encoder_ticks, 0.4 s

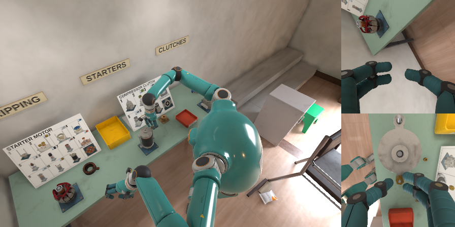R joints 111 46 -74 103 -80 90 -69, 443 -34 199, 0 0 -100, 87 -49 0, 16, tips 0 -17 146, 12 16 146, -12 16 146. L joints 77 120 -57 138 -109 65 -106, 425 432 242, 54 27 -79, -76 -25 -60, 20, tips 0 19 130, 12 -18 131, -12 -18 131. Torso joints 441. Base. Camera 100 606 1087, 22 -65 -73, -95 -32 0
3310,2566,1205,3216,1133,3075,1262,16,0,-17,146,12,16,146,-12,16,146,2923,3411,1400,3617,807,2793,836,20,0,19,130,12,-18,131,-12,-18,131,441,0,0,2048

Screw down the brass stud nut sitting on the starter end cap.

3280,2561,1243,3214,1116,3106,684,16,0,-17,146,12,16,146,-12,16,146,2923,3411,1400,3617,807,2793,836,20,0,19,130,12,-19,131,-12,-18,131,441,0,0,2048
